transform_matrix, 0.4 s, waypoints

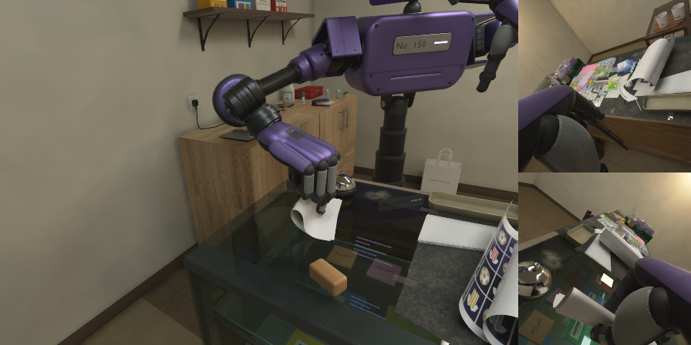R 734 -669 30, 8 11 -99, 70 70 14, 0, tips 26 62 218, 30 85 218, 11 79 110, -17 75 98, -39 73 89. L 659 -78 263, 0 0 -100, -100 0 0, 168, tips 26 19 216, 37 -182 218, 7 -183 219, -22 -184 213, -49 -181 180. Camera 1369 -904 423, -91 12 -39, 17 98 -7
right matrix: -0.711 0.698 0.084 0.734 0.703 0.703 0.108 -0.669 0.017 0.136 -0.991 0.030; gripper: 0.000; thumb: 0.026 0.062 0.218; index: 0.030 0.085 0.218; middle: 0.011 0.079 0.110; ring: -0.017 0.075 0.098; little: -0.039 0.073 0.089
left matrix: 0.002 -1.000 0.002 0.659 -1.000 -0.002 0.001 -0.078 -0.001 -0.002 -1.000 0.263; gripper: 0.168; thumb: 0.026 0.019 0.216; index: 0.037 -0.182 0.218; middle: 0.007 -0.183 0.219; ring: -0.022 -0.184 0.213; little: -0.049 -0.181 0.180

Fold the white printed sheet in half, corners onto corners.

right matrix: -0.709 0.701 -0.078 0.728 0.705 0.705 -0.077 -0.674 0.001 -0.109 -0.994 0.021; thumb: 0.029 0.087 0.209; index: 0.033 0.066 0.210; middle: 0.011 0.078 0.112; ring: -0.018 0.075 0.099; little: -0.038 0.072 0.090
left matrix: 0.001 -1.000 0.001 0.658 -1.000 -0.001 0.001 -0.079 -0.001 -0.001 -1.000 0.263
